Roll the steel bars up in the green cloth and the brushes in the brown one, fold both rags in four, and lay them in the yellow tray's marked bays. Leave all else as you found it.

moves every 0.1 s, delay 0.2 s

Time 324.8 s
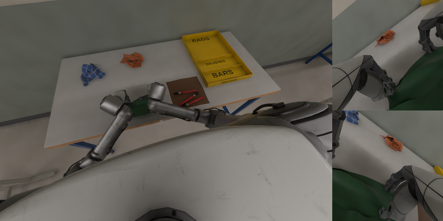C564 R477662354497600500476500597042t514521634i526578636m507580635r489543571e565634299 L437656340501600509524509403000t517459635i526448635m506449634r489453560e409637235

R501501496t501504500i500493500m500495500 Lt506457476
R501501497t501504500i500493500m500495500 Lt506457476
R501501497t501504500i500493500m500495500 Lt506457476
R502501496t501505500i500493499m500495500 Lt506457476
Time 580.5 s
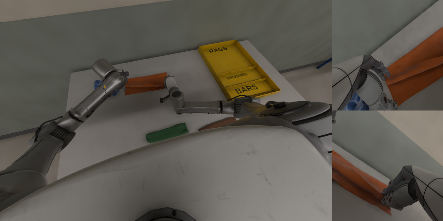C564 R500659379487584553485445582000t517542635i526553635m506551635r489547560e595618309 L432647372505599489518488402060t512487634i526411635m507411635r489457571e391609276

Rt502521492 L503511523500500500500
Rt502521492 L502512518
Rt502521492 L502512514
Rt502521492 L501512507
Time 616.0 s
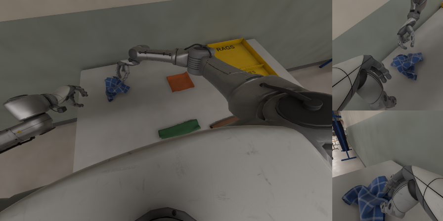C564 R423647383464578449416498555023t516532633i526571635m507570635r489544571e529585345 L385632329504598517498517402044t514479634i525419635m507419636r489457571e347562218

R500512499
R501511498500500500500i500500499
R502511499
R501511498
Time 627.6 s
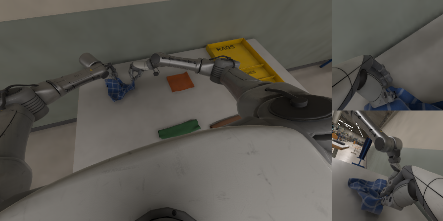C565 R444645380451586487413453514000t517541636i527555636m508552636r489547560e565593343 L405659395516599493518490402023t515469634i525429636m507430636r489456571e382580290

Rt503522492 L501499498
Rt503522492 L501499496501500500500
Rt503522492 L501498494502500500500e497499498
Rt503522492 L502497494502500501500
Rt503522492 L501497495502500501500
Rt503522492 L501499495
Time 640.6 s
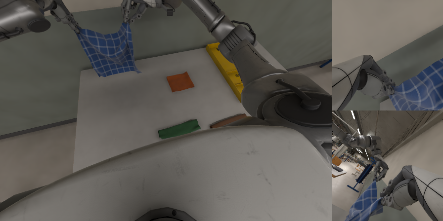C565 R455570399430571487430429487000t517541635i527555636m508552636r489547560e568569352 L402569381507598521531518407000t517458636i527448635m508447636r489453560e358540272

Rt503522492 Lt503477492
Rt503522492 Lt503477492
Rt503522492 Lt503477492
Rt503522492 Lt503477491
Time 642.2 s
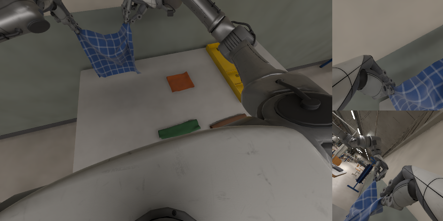C565 R455571399430571487431429487000t517541635i527555636m508552636r489547560e568570352 L402570381508597521532517407000t517458636i527448635m508448636r489453560e357541271

R506508498501501500500t503522492 L496508496499500498500t503477491
R507509499t503522492 L495509495499500498500t503477491e499501497
R507509499t503522492 L495509495499500498500t503477492
R507509499t503522492 L495509495499500498500t503477492
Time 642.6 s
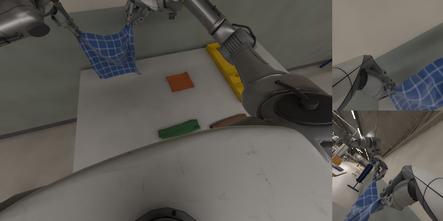C565 R457574399430571488430429487000t517541635i527555636m508552636r489547560e570572351 L400574380510598519532515406000t517458636i527448635m508448636r489453560e356542269

R506510499500501500500t503522492 L494510496499500498500t503477492
R506509499t503522492 L494510496499500498500t503477491
R507510499t503522492 L494509495499500498500t503477491
R507509498t503522492 L495509495499500498500t503477491
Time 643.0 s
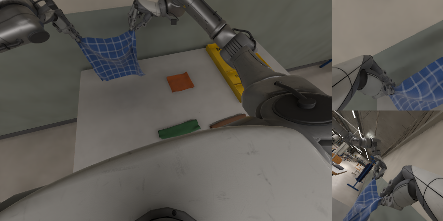C565 R460579399430571488430429488000t517541635i527555636m508552636r489547560e572575350 L398579378513598518532513406000t517458636i527448635m508447636r489453560e355544266

R507508499500501500500t503522492 L495508496499500499500t503477491
R506508499t503522492 L496508496499500499500t503477492
R505507499t503522492 L497506496499500499500t503477492
R504505499t503522492 L497505497499500499500t503477492
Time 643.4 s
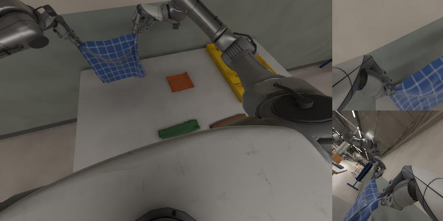C565 R462583399430571489430429489000t517541636i527555636m508552636r489547560e574578348 L395583377515597516532511406000t517458636i527448635m508448636r489453560e354545264

R503503499t503522492 L497503498t503477491
R502502499t503522492 L499502498t503477491
Rt503522492 L500501498t503477491
Rt503522492 Lt503477491
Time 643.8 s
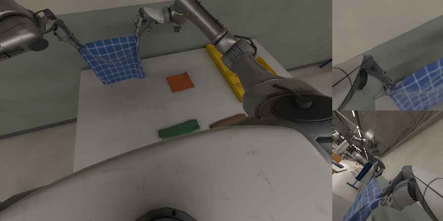C565 R463585399430571489430429489000t517541636i527555636m508552636r489547560e575579348 L394585376517597515532509406000t517458636i527448635m508447636r489453560e354546263

R501499498t503522492 Lt503477491
Rt503522492 Lt503477492
Rt503522492 Lt503477492
R501499499t503522492 Lt503477491
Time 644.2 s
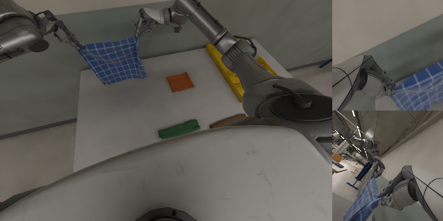C565 R464586399430571489430429489000t517541636i527555636m508552636r489547560e575579348 L394585376516597515532509406000t517458636i527448635m508448636r489453560e354546263

Rt503522492 Lt503477491
Rt503522492 Lt503477491
Rt503522492 Lt503477491
Rt503522492 Lt503477492
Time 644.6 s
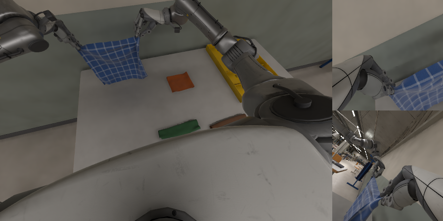C565 R464586399430571489430429489000t517541636i527555636m508552636r489547560e575579348 L394585376516597515532509406000t517458636i527448635m508448636r489453560e354546263

Rt503522492 Lt503477492
R501500498t503522492 L501500498t503477492
R502502497502498501500t503522492 L501501497t503477491
R502504496503497501500t503522492 L501503495t503477491
R502505495504496501500t503522492 L501505495t503477491
R503506493505495501500t503522492 L502507493t503477491
R504508492506494501500t503522492 L503509492t503477491
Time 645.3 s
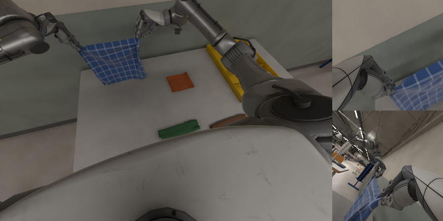C565 R464588398430570489431429484000t517541636i527555636m508552636r489547560e574581347 L394587375516597515532509406000t517458636i527448635m508448636r489453560e353547262

R504510491506494500500t503522492e496503500 L503510490t503477492
R504511489506494500500t503522492e497504500 L503511489t503477492
R505512488506494501500t503522492e499506498 L504513488t503477492
R506513487505495501500t503522492 L505513487t503477491
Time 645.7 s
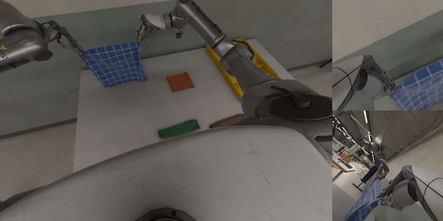C565 R465592395430571489434430472000t517541636i527555636m508552636r489547560e574582346 L395591371516597515532509406000t517458636i527448635m508448636r489453560e352549260

R506513485504496500500t503522492 L506513485501501500500t503477491
R506513484503496500500t503522492 L506513484t503477491
R506513483502497500500t503522492 L506513483t503477491
R506513483502498501500t503522492 L506514483t503477491
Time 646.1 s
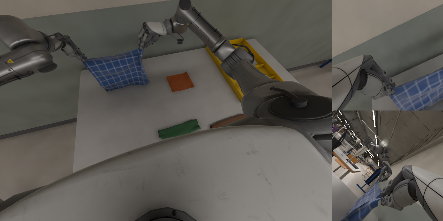C565 R468597389430571490436432463000t517541636i527555636m508552636r489547560e577586344 L397597366516597516532510406000t517458636i527448635m508448636r489453560e351552255

R507514483502498501500t503522492 L506514483501500500500t503477492e498508491
R507514483502497500500t503522492 L506514483t503477492e498507491
R506514483t503522492 L506514482t503477492e498507491
R506514483501498500500t503522492 L506515482501500500500t503477491
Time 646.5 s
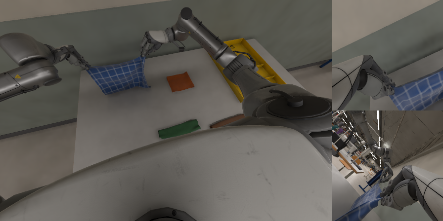C564 R470604383430571490438433459000t517541636i527555636m508552636r489547560e581591340 L399603359516597517532511406000t517458636i527448635m508448636r489453560e349556251

R506513483502498501500t503522492 L506513483t503477491
R506513483502498501500t503522492 L506513483t503477491
R506513482502498500500t503522492e507506493 L507514482500500501500t503477491
R507514482501498500500t503522492e508505493 L506514482501500501500t503477491
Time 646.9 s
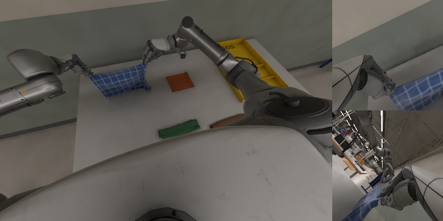C564 R472609376430570490440433456000t517541636i527555636m508552636r489547560e585595337 L401609352516597518532512406000t517458636i527448635m508448636r489453560e349559246

R507513483501498500500t503522492 L506513482t503477491
R506513482t503522492 L506513482t503477492
R506512482501499500500t503522492 L507512482501500500500t503477492
R507512481t503522492 L507512482t503477492
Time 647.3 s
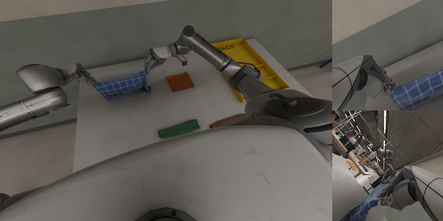C564 R475616369430571489440434454000t517541636i527555636m508552636r489547560e589598333 L404615345515597519532514406000t517458636i527448635m508448636r489453560e348563241

R507511481t503522492 L507511481t503477491
R507511481t503522492 L507511481t503477491
R507511481t503522492 L507511480t503477491
R507510481t503522492 L507511481501500500500t503477491
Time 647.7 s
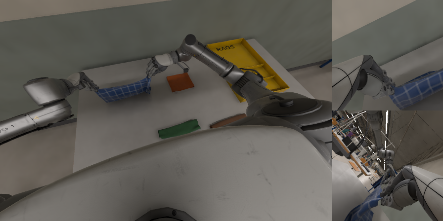C564 R477621362430571489441434453000t517541636i527555636m508552636r489547560e594601328 L406620338515597520532515406000t517458636i527448635m508448636r489453560e348567236

R507510481t503522492 L507511481t503477492e501507490
R507511481t503522492 L507511481501500501500t503477492e501507491
R506511481t503522492 L506511481t503477492
R506511482t503522492e509504491 L507511482t503477491
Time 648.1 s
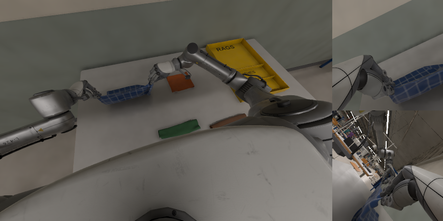C564 R480626354430571489441434453000t517541636i527555636m508552636r489547560e598604323 L409625330515597522532516407000t517458636i527448635m508448636r489453560e348571231

R506509483t503522492e508502492 L506510483t503477491
R506508484t503522492e507503492 L506509484t503477491
R505507487t503522492 L505507486501500500500t503477491
R504506489t503522492 L504506489t503477491
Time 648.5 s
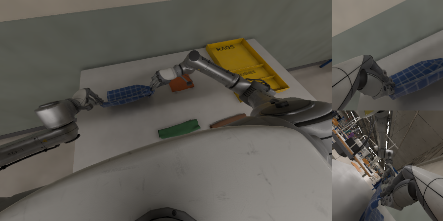C564 R482630347430571489441434453000t517541636i527555636m508552636r489547560e602606319 L411629323514596522532516407000t517458636i527448635m508448636r489453560e349574226

R503504492t503522492 L503504492t503477492
R503503493t503522492 L502503494t503477492
R502501496t503522492 L502502496t503477492
Rt503522492 Lt503477491
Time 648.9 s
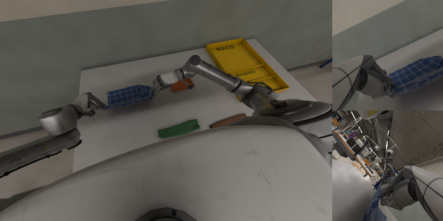C564 R483632344430571489441434453000t517541636i527555636m508552636r489547560e604607316 L412631320514596523532517407000t517458636i527448635m508448636r489453560e349576224

Rt503522492 Lt503477491
Rt503522492 L500499499t503477491
Rt503522492 Lt503477491
Rt503522492 Lt503477492
Rt503522492 Lt503477492
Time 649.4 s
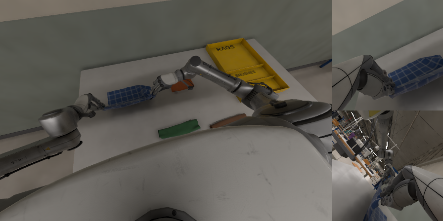C564 R483632343430571489441434453000t517541636i527555636m508552636r489547560e604607316 L413632319514596523532517407000t517458636i527448635m508448636r489453560e349576223

Rt503522492 Lt503477492
Rt503522492 Lt503477491
Rt503522492 Lt503477491
R500496501501499501500t503522492 L500496501t503477491
R499494504502497502500t503522492 L499494504t503477491
R498492506503496502500t503522492 L498491506t503477492
R498490508504496502500t503522492 L497489508t503477492
R498487510504495503500t503522492 L497486510t503477492
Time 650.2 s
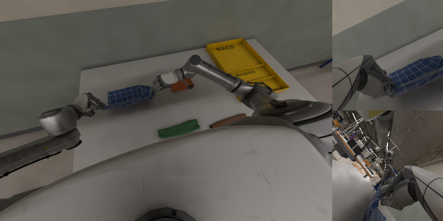C564 R483631345429570489443434450000t517541636i527555636m508552636r489547560e602607318 L412630321514596523532517407000t517458636i527448635m508448636r489453560e349575225

R497484512505493504500t503522492 L496484512t503477491
R496483514506492504500t503522492 L496482514499500500500t503477491
R495481516507492505500t503522492 L495481515t503477491e497483515
R495481517507492505500t503522492 L495479516t503477491
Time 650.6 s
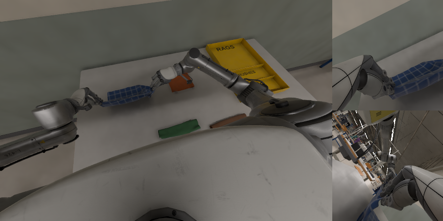C564 R481625349427567487451435442000t517541636i527555636m508552636r489547560e597606323 L410625325515596522532517407000t517458636i527448635m508448636r489453560e348571229

R495480517507491505500t503522492 L494478516t503477492
R495479516507491505500t503522492 L495478516499500500500t503477492
R495479517507491505500t503522492e479487521 L495478517t503477492
R495479517507492505500t503522492 L495479517t503477491
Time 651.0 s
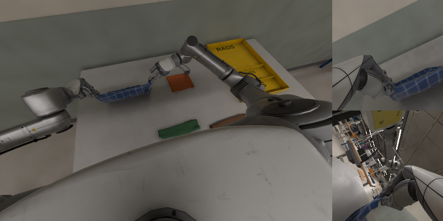C564 R479617356424563484464439430000t517541636i527555636m508552636r489547560e589603329 L408617332515597521532516407000t517458636i527448635m508448636r489453560e347564234

R495480517507492504500t503522492 L494479516500500500500t503477491
R495480517507492504500t503522492 L494479516499500500500t503477491
R494481516507492504500t503522492 L495480516t503477491
R495482516507493504500t503522492 L495481516t503477491
